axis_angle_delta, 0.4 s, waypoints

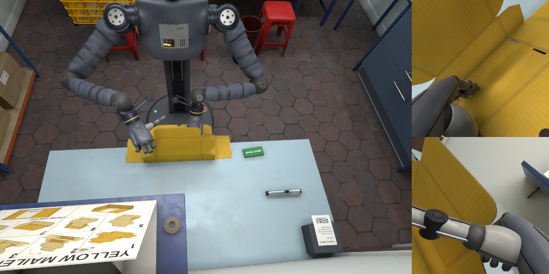R 568 -117 163, 27 15 -95, 83 47 31, 20, tips 121 0 40, 20 32 103, 6 37 105, -10 36 102, -19 33 82. L 444 54 16, 2 0 -100, -98 19 -2, 96, tips 15 12 123, 21 -106 124, 4 -106 125, -13 -107 122, -28 -104 102. Base. Camera 984 15 1071, -45 9 -89, 9 99 6

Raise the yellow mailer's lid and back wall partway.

right position: -6.5 0.6 -1.4; rotation: 0.14 -0.15 0.98 15.8; gripper: 2.1; thumb: 0.0 -0.3 -0.2; index: -0.1 0.3 0.2; middle: 0.0 0.0 0.0; ring: 0.0 0.0 0.1; little: 0.2 0.3 0.1
left position: -0.1 0.1 -0.8; rotation: 0.15 0.98 -0.13 2.1; thumb: 0.0 0.0 0.0; index: 0.0 0.0 0.0; middle: 0.2 0.0 0.1
base: 0.0 0.0 0.0
